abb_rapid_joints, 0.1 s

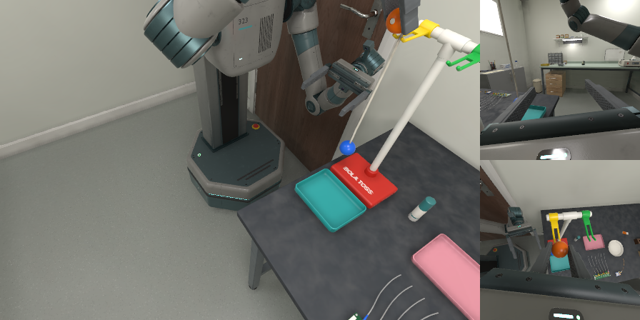R joints 116 26 -63 76 -71 100 -6, 622 -71 1230, 22 46 -86, 93 -36 5, 39. L joints 23 4 -3 132 -98 82 -17, 483 -18 947, 15 -99 -1, -98 -15 13, 128. Torso joints 525. Camera 864 -583 1444, -52 36 -78, 57 82 0
T_ROB_R: MoveAbsJ [115.7,25.5,-62.7,76.5,-71.0,100.1,-6.0], vmax, fine, tool0;
T_ROB_R: g_MoveTo 39.5;
T_ROB_L: MoveAbsJ [23.4,4.0,-3.4,132.0,-97.6,81.6,-16.7], vmax, fine, tool0;
T_ROB_L: g_MoveTo 128.0;
Set_torso [524.8];

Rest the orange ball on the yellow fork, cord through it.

T_ROB_R: MoveAbsJ [115.5,23.8,-63.0,76.3,-71.8,98.9,-4.9], vmax, fine, tool0;
T_ROB_R: g_MoveTo 29.8;
